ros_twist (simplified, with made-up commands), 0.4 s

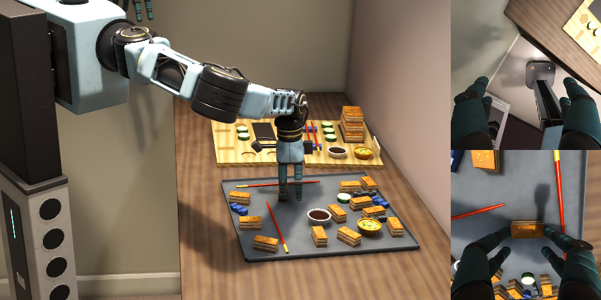R 360 -445 32, 6 -6 -100, 72 69 0, 48, tips 19 -30 131, 19 34 131, -19 34 131, -19 -34 131. L 349 218 336, 0 0 -100, 0 -100 0, 112, tips 19 66 131, 19 -66 131, -19 -66 131, -19 66 131. Base. Camera -676 -1403 789, 59 69 -43, 76 -65 2

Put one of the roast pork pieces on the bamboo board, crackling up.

right_twist: {linear: {x: 0.000, y: -0.001, z: -0.003}, angular: {x: 0.00, y: 0.00, z: 0.00}}
right_gripper: {position: 0.032}
right_thumb: {thumb_x: 0.000, thumb_y: 0.012, thumb_z: -0.002}
right_index: {index_x: 0.000, index_y: -0.009, index_z: -0.002}
right_middle: {middle_x: 0.000, middle_y: -0.012, middle_z: 0.000}
right_ring: {ring_x: 0.000, ring_y: 0.012, ring_z: 0.000}
left_twist: {linear: {x: 0.000, y: 0.000, z: 0.000}, angular: {x: 0.00, y: 0.00, z: 0.00}}
left_gripper: {position: 0.112}
left_thumb: {thumb_x: 0.000, thumb_y: 0.000, thumb_z: 0.000}
left_index: {index_x: 0.000, index_y: 0.000, index_z: 0.000}
left_middle: {middle_x: 0.000, middle_y: 0.000, middle_z: 0.000}
left_ring: {ring_x: 0.000, ring_y: 0.000, ring_z: 0.000}
cmd_vel: {linear: {x: 0.000, y: 0.000}, angular: {z: 0.000}}
